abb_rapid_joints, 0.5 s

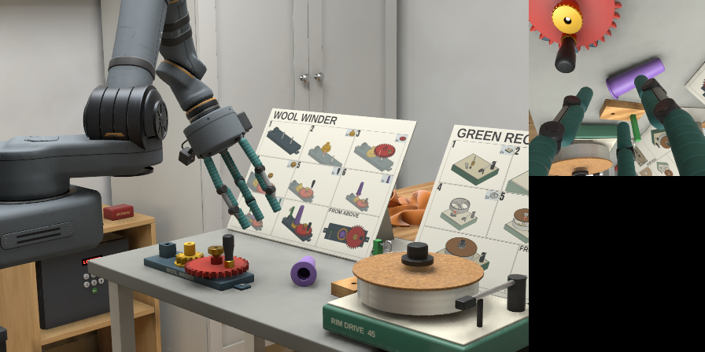R joints 33 -69 25 127 -58 50 96, 493 -45 125, 21 -44 -87, 61 76 -24, 57. Torso joints 750. Base. Camera -551 -1209 482, 66 73 -18, 74 -68 -2
MoveAbsJ [32.8,-68.6,25.1,127.3,-58.3,50.1,95.8], vmax, fine, tool0;
g_MoveTo 57.1;
Set_torso [750.2];
Set_base [0.0,0.0,0.0];

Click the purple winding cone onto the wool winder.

MoveAbsJ [32.9,-41.0,34.9,102.2,-27.0,51.4,46.3], vmax, fine, tool0;
Set_base [0.0,0.2,0.0];
